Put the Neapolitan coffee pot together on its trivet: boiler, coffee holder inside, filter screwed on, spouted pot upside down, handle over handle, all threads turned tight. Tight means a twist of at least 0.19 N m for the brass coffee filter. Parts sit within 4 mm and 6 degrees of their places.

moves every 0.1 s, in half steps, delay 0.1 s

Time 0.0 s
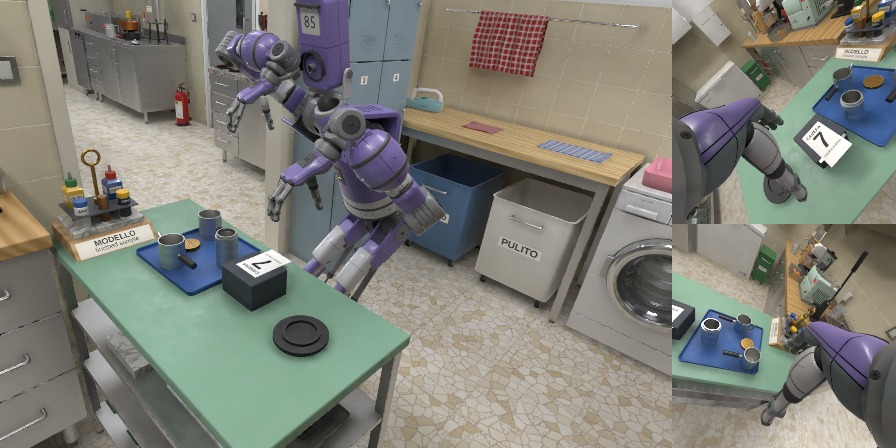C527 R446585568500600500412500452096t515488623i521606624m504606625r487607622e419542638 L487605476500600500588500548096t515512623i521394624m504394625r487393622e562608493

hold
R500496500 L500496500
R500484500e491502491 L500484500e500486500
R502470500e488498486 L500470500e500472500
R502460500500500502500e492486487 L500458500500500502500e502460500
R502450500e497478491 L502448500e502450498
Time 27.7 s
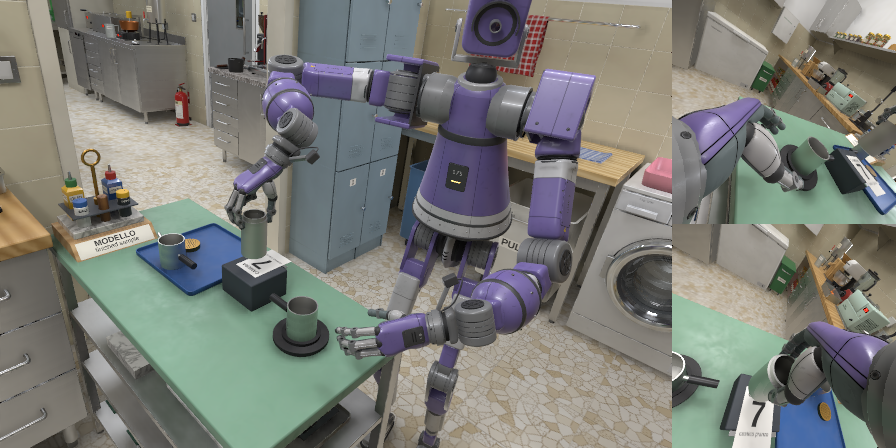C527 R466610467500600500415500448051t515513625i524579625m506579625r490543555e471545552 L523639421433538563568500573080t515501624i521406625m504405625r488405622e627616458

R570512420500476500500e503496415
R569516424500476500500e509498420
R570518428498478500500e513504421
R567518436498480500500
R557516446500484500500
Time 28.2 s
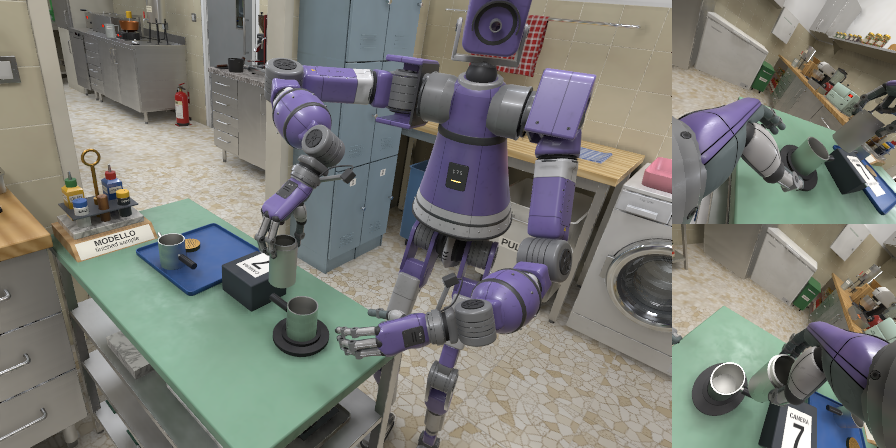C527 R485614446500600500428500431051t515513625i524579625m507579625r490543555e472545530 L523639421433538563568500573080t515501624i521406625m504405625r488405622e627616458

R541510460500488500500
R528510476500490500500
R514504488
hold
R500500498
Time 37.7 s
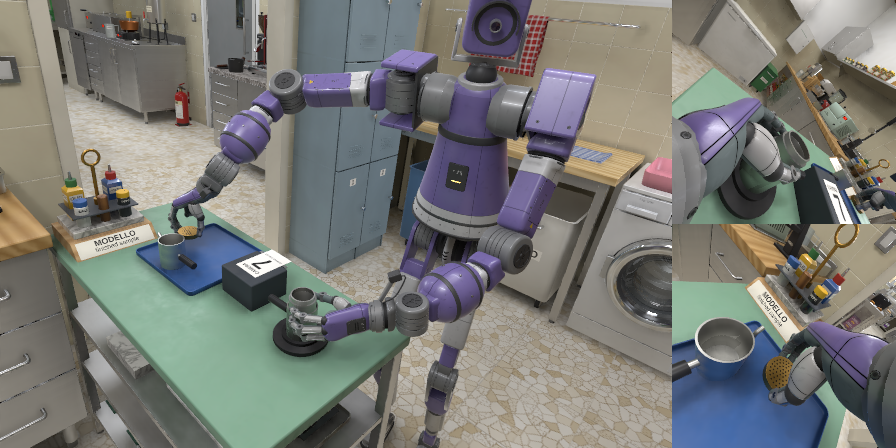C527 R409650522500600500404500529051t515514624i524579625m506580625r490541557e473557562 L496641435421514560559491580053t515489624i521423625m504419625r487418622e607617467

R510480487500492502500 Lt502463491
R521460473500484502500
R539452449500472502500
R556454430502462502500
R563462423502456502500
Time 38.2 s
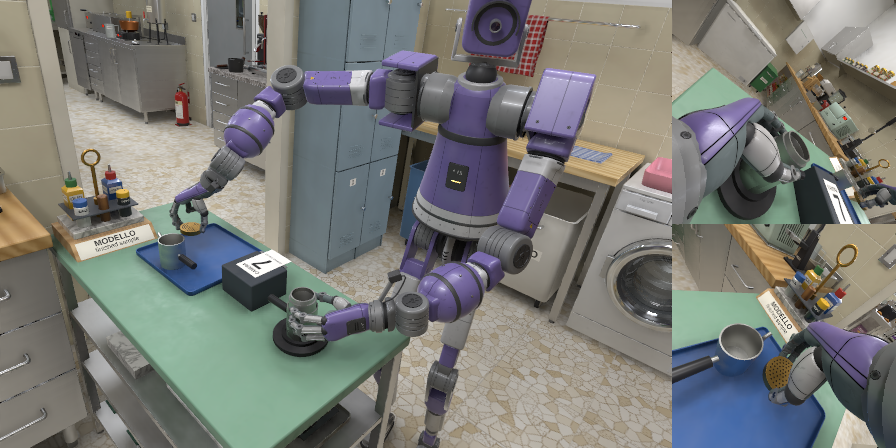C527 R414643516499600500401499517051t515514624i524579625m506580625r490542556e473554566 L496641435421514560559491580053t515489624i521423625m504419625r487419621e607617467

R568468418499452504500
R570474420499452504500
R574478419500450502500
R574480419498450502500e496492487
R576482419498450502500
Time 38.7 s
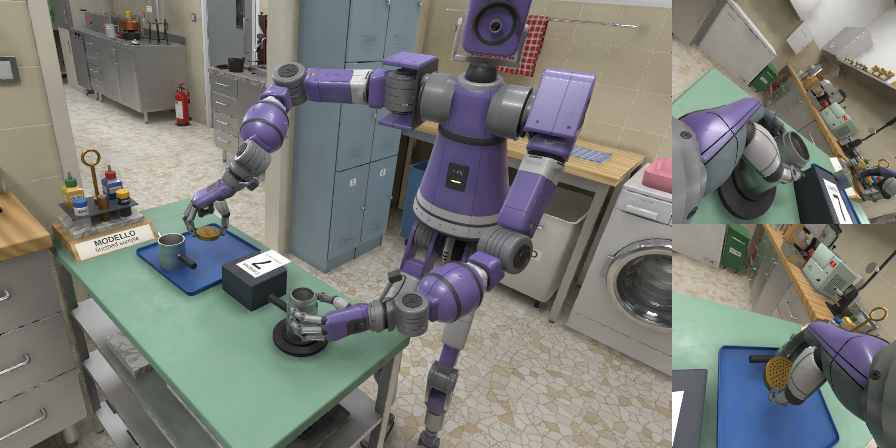C527 R432635495495600499404495474051t515514624i524579625m506580625r490542556e474553568 L496641435421514560559491580053t515489624i521423625m504419625r487419621e607617467

R575482421498452502500
R577486421498450502500
R577486423498450502500
R577488423498450502500
R579488424496450501500e493494456
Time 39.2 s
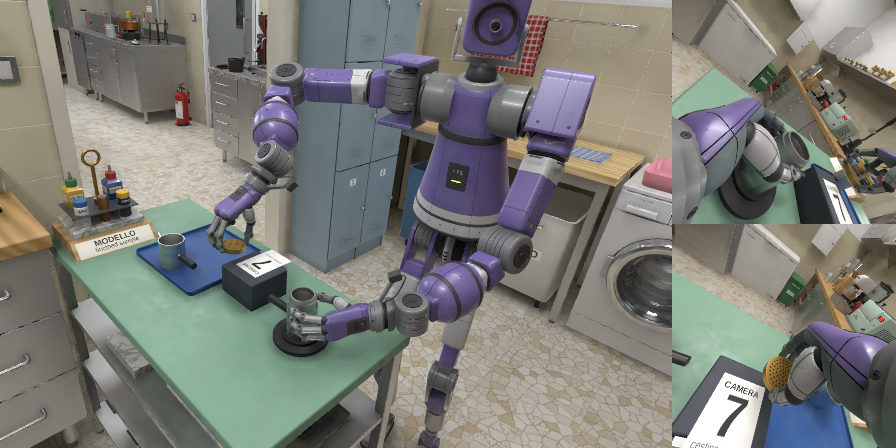C527 R453630474494600495426493434051t515514624i524579625m506580625r490542556e472552561 L496641435421514560559491580053t515489624i521423625m504419625r487419621e607617467

R579490426496452501500
R579490426496452501500
R580492428496450501500
R582494428496450501500
R582494428496450499500
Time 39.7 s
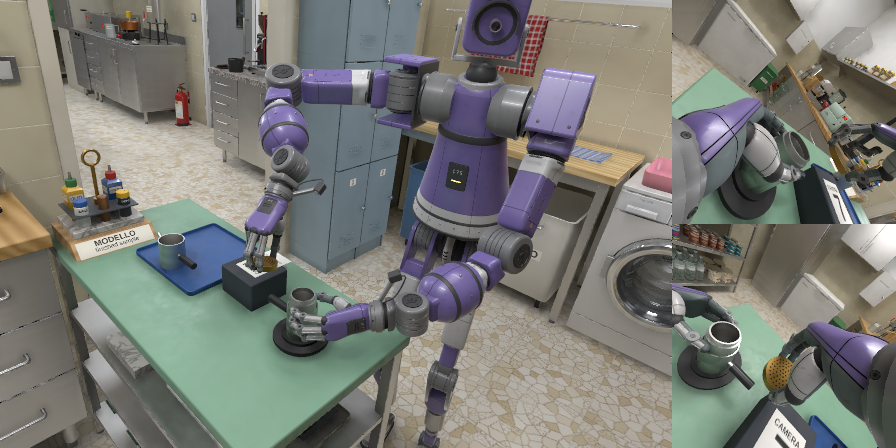C527 R474628454496599490463489408051t515514624i524579625m506580625r490542556e471551548 L496641435421514560559491580053t515489624i521423625m504420625r487419621e607616467

R575498437498456500500e503486432
R566498444496462499500e507484434
R547504461498472500500
R532504475498480500500
R516506488
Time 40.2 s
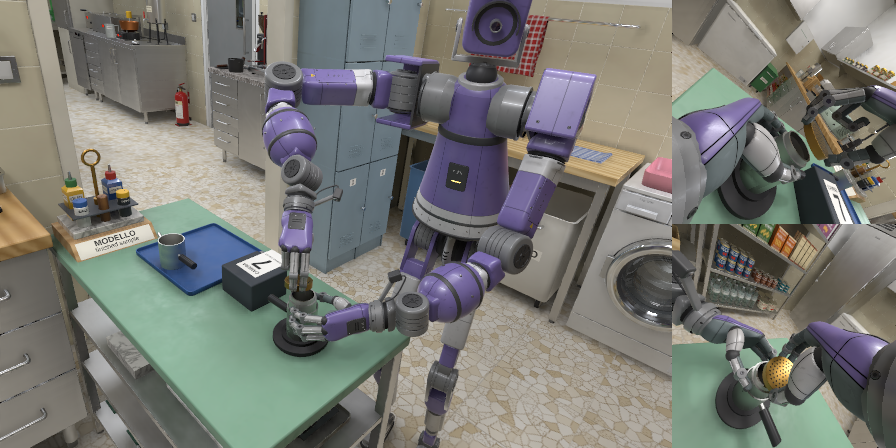C527 R493627438500599487500487401051t515514624i524579625m506580625r490542556e472548531 L496641435421514560559491580053t515489624i521424625m504420625r487419621e607617467

hold
hold
hold
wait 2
R500500500500498500500
hold
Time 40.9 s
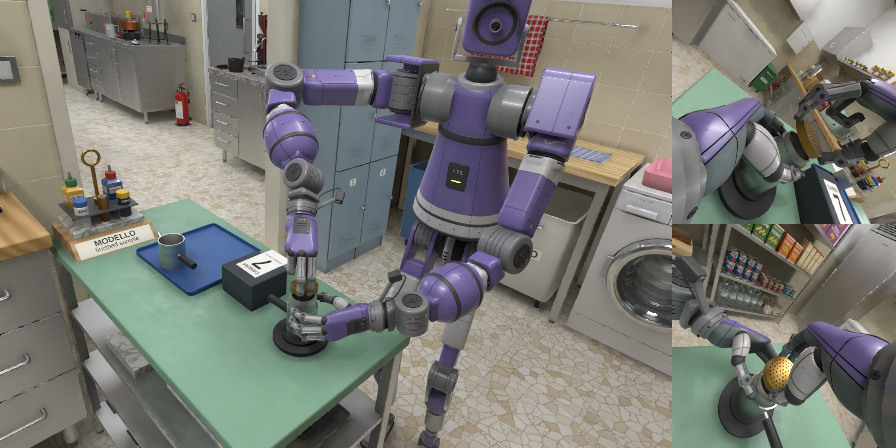C527 R495628436501599486504486401051t515514624i524579625m506580625r490542556e472548529 L496641435421514560559491580053t515490624i521424625m504420625r487419621e607617467

hold
R499506508502500500500
R496512514504500501500 Lt501463491m501512498
R496514510504500501500
R500514502
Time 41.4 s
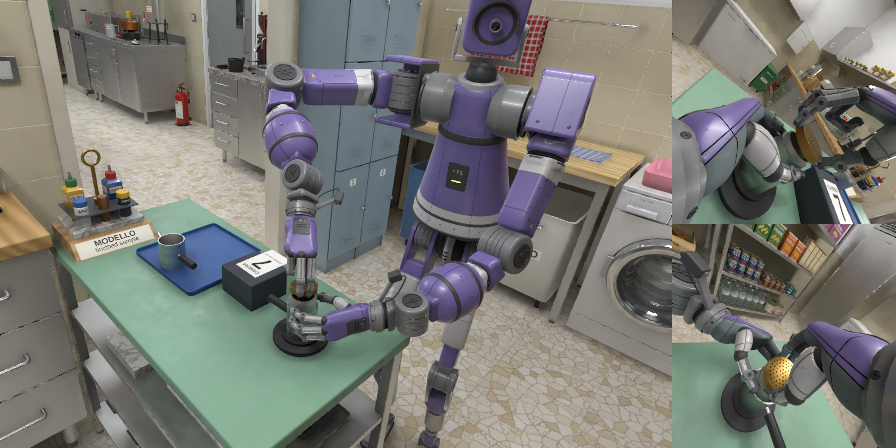C527 R495629438500599488505488401051t515514624i524579625m506580625r490542556e472548530 L496641435421514560559491580053t515490624i521424625m504420625r487419621e607617467

R501510492
R500506486502500500500
R500502488506500499500
R499502494510500500500
R499502494512500500500e506484475
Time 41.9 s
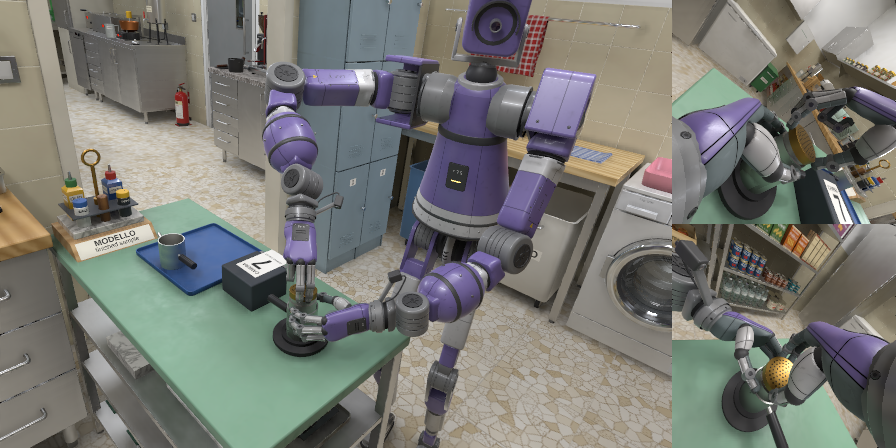C527 R495631436501600492505492400051t515513624i524578625m506579625r490542556e473548526 L496641435421514559559491580053t515489624i521423625m504419625r487419621e607617467

R501502496514500500500
R500504500512500500500t503525495i499490499m499490498r500501499
R500502500510498502500 L500500502
hold
R500500500502500500500
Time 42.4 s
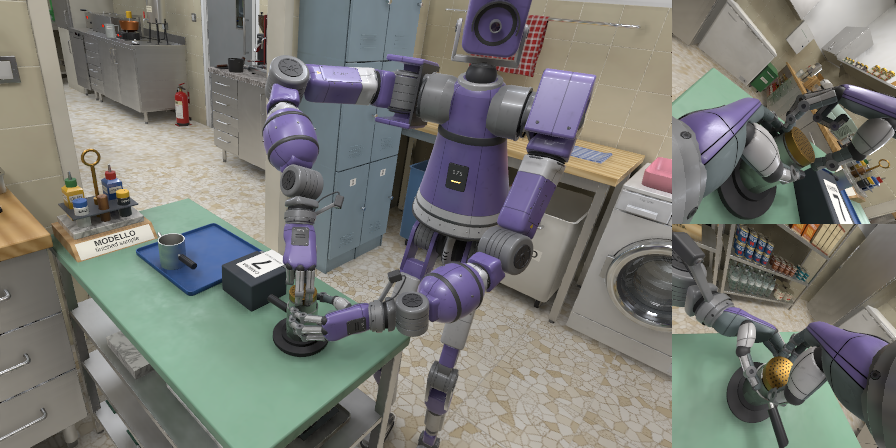C527 R495633437500600503506503400051t517514624i524579625m505580625r490543556e475543520 L496641435421514560559491580053t514490624i521424625m504420625r487418621e608617467

hold
hold
R502502500500536500500t500524495i499488498e495536515
R500502500500572500500
R498502500498594500500
R498502498498602500500
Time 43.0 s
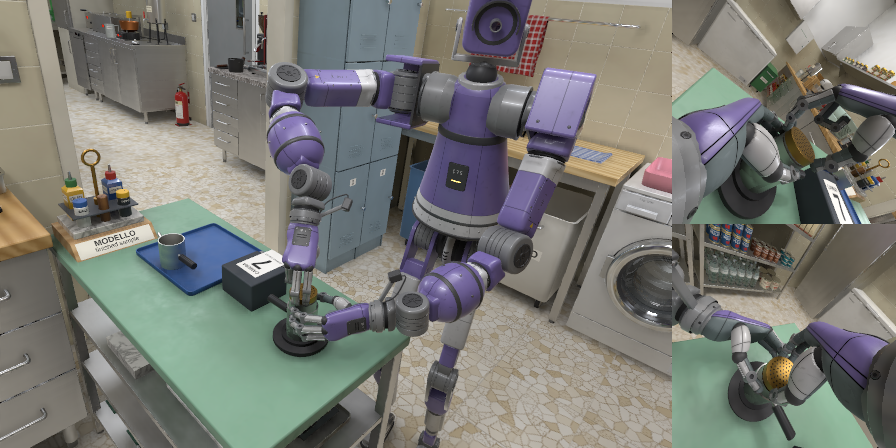C527 R495633437501600504481504402050t515514624i524579625m505580625r490543555e475548521 L496641435421514560559491580053t514490624i521424625m504420625r487418621e607616467

R498502498500608502500
R498500500500610502500e534522428
R498500500500612502500
R500500500500612502500
R500500500502610500500
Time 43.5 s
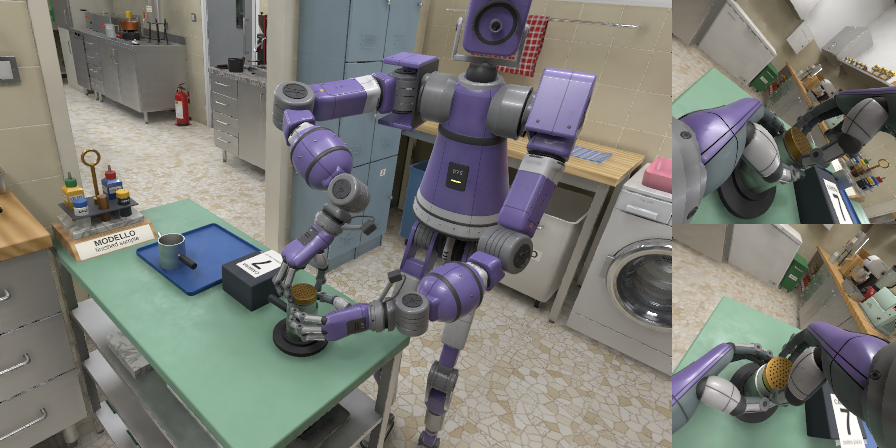C527 R495633436503600500408503460051t514514624i524579625m505580625r490543555e481556508 L496641435421514560559491580053t514489624i521424625m504420625r487418621e607616467

R500502500502610500500
R500502502502610500500
R502502502502612502500e556506440
R502502502502610502500e556488440
R500500500500608500500
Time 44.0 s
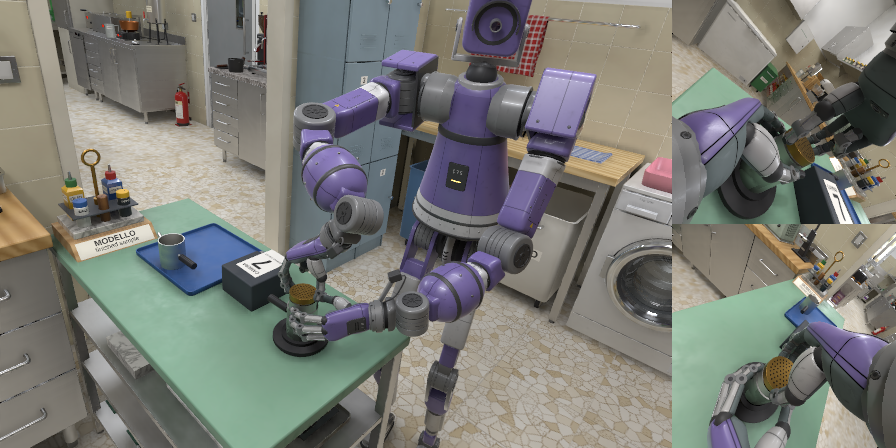C527 R494633436503600498418503557050t514514624i524579625m505580625r490543555e495562491 L496641435421514560559491580053t514490624i521424625m504420625r487418621e608617467

R500500500500606500500
R500500500500608500500 Lt503463491
R502500500500586500500
R500500500500542500500
hold
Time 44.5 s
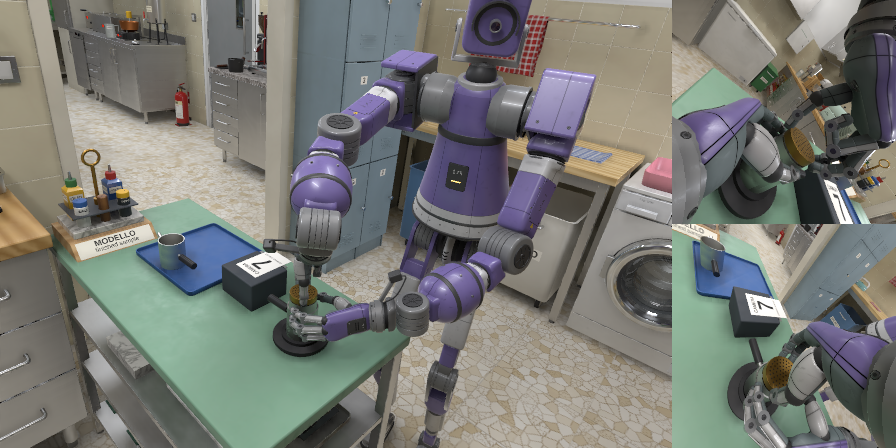C527 R495633437500600497498503600050t515514624i524579625m505580625r490543555e508565481 L496641435421514560559491580053t514490624i521424625m504420625r487419621e608617467

hold
Rt502518497i499491499m500491498
Rt500506500i500497500m500497500
Rt500499500i500501500m500501500
Rt500499500i500501500m500501500
Rt500498500i500501500m500501500
R500500500500494500500t500498500i500502500m500502500
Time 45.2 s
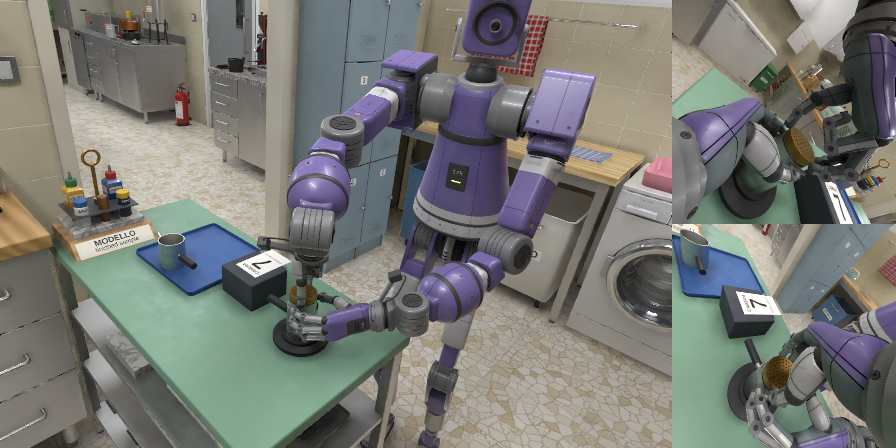C527 R494633436500600497503503600055t516512624i524582625m505582625r490543555e509565481 L496641435421514560559491580053t514490624i521424625m504420625r487419621e608617467

R500500500500456502500t500494500i500505500m500505500r500499502
R498500500499414504500t500493500i499508500m500507500r500499505
R500500502501394504500i499505500m501504500r500499505
R500500502502392502500t500498500r500499505
R500502500502390502500r500499505
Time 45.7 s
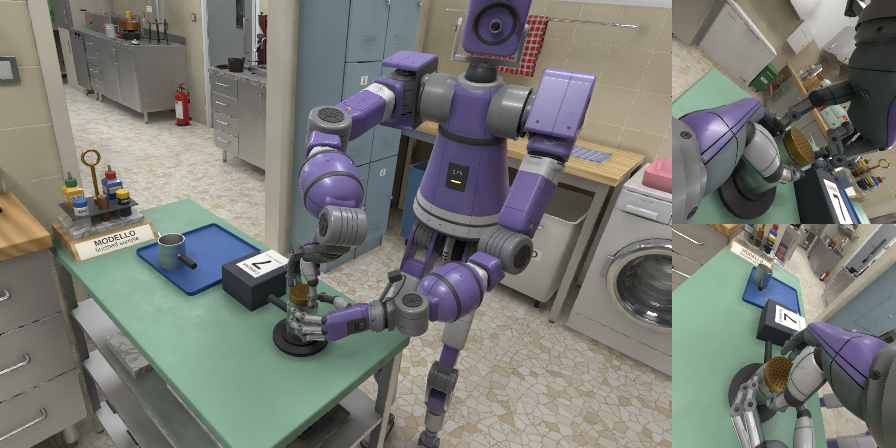C527 R494633437499600497444502583069t515505624i524589625m506589625r490542560e501562485 L496641435421514560559491580053t514490624i521424625m504420625r487419621e608617467

R500500500500394502500i500499500r500499504
R502500500500392502500r500499503
R502500500500392502500
R502500500500392502500
R502500502500392502500e454462561
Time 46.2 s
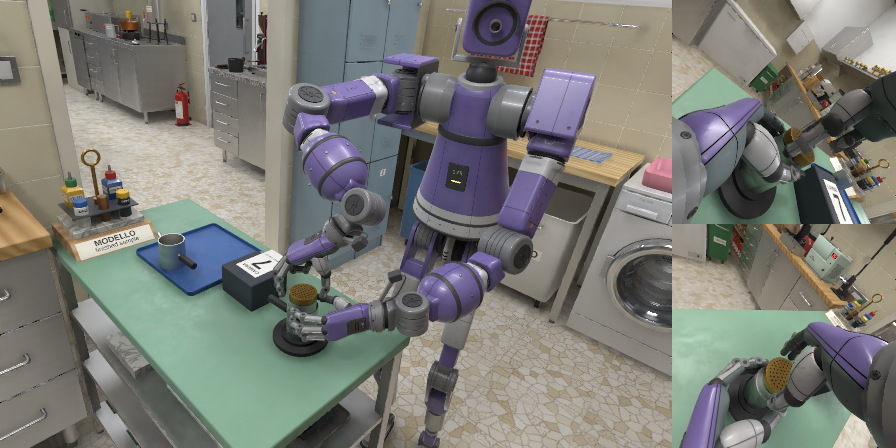C527 R494633436500600497400500497068t515505624i523588625m506589625r490540566e488554497 L496641435421514560559491580053t514490624i521424625m504420625r487419621e608617467

R502500502502392502500
R500500500502392502500
R500500500500394502500e464488575
R500500500500392502500e467502578
R498500502500392500500
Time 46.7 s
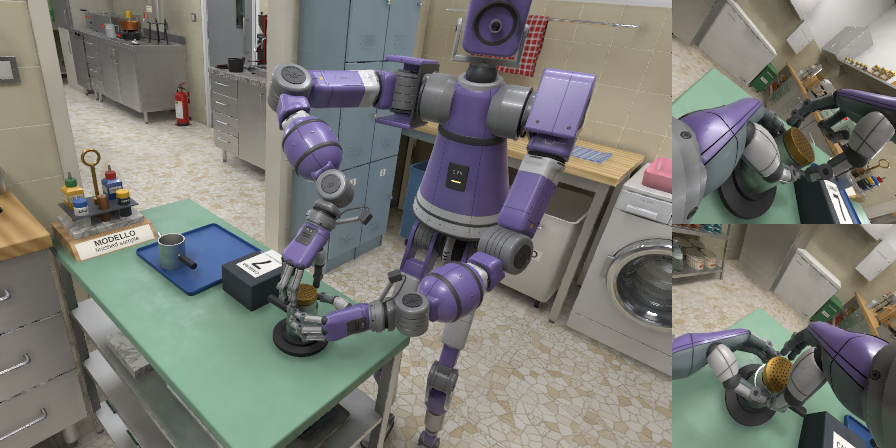C527 R495633437499600498449498414068t515505624i523588625m506589625r490540566e477547514 L496641435421514560559491580053t514490624i521424625m504420625r487419621e608617467

R498502500500398500500
R497496495496438499500
R495496493498478500500
R496498497
hold
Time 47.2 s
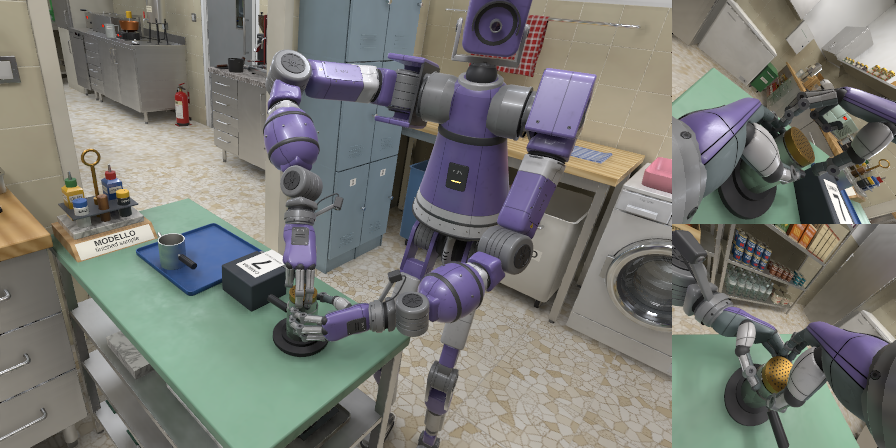C527 R494633437500600498506498400068t515505624i523588625m506589625r490540566e476540519 L496641435421514560559491580053t515490624i521424625m504420625r487419621e608617467

R500500500t500504500i500497500m500497500
R500502498502502500500t500506500i500495500m500495500e500506500
R500502498504502499500i500495500m500495500e501502494
R500500498504500499500t499505500i500495500m500495500e503498494
R500500500502500500500t499500500i500495500m500495500e501500496
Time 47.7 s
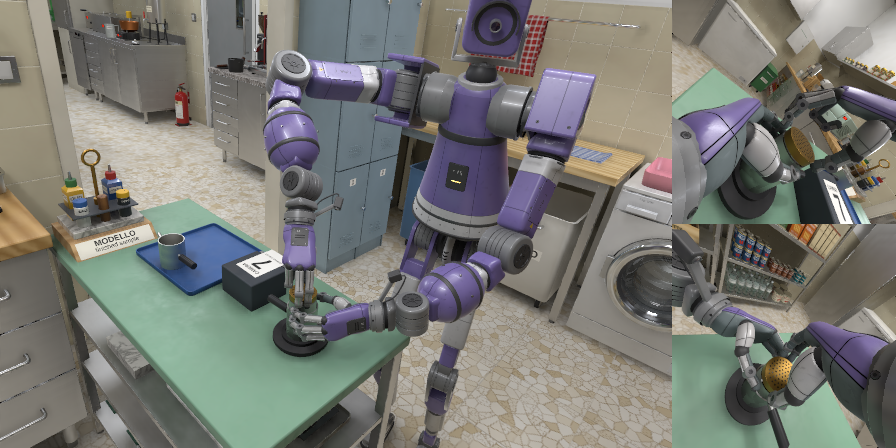C527 R495633436500600500505500400059t515510624i523583625m506584625r490540566e476540518 L496641435421514560559491580053t515490624i521424625m504420625r487419621e608617467

Rt500499500i500495500m500495500
Ri500495500m500495500
Rt500502500i500499500m500499500 Lt504463491r500504500
Rt500510500i500498500m500497499r500500499
Rt501518498i499494499m500494498r500500497
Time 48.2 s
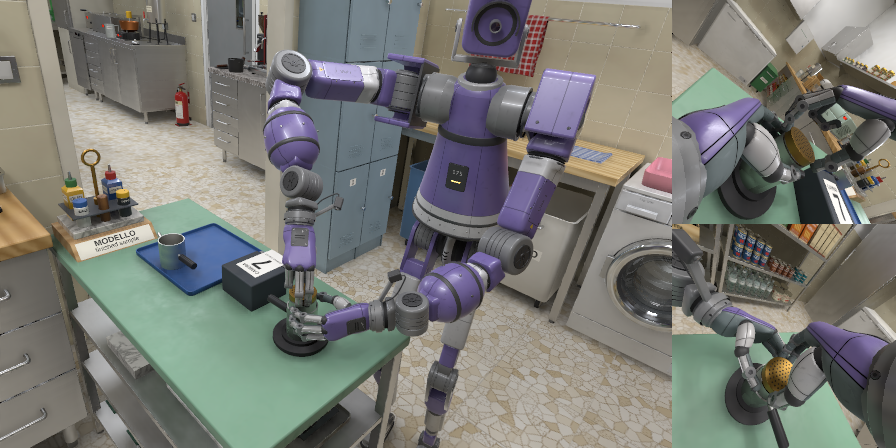C527 R495633436500600500505500400055t515509624i524579625m506579626r490540566e476540518 L496641435421514560559491580053t515490624i521424625m504420625r487419621e608617467

R502502500500506500500t501522497i499490498m500491497
R504502501502542500500i499490499m500490498r500500497
R500500500500580500500t501521497i499489498m500488497r500500497
R498500500498604500500t503521498i499489499
R498500500498610502500t504521497r500501497
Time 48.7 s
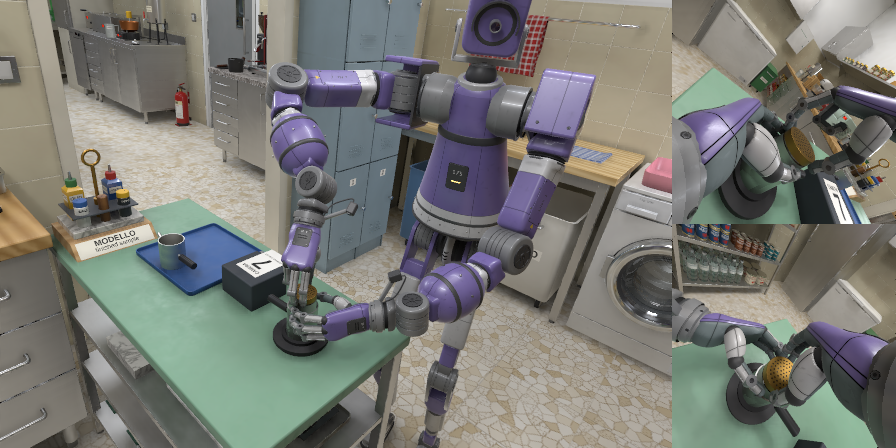C527 R495633437500600501467501406051t514512624i524578625m507579625r490540561e475547520 L496641435421514560559491580053t515490624i521424625m504420625r487419621e608617467

R500500498500612502500e531522430
R500500498500610502500
R502500498500610502500r500501498
R502500500500610500500e553524425
R502500500500608500500
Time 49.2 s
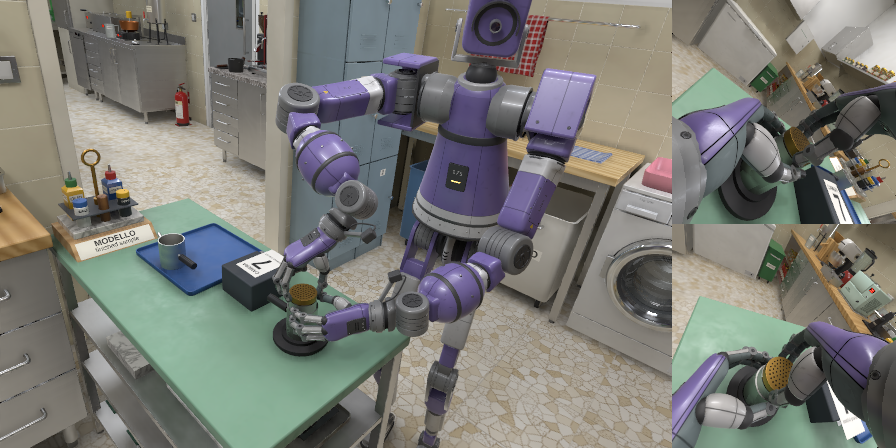C527 R494633436500600500402500478051t515512624i524578625m507578625r490542558e483556504 L496641435421514560559491580053t516490624i521424625m504420625r487419621e608617467

R502500500502610500500m499489498r500501498
R502500500502610500500 Lt501463491r501504500
R502500500502610500500e560512443
R502500498500610500500
R503498496500608500500
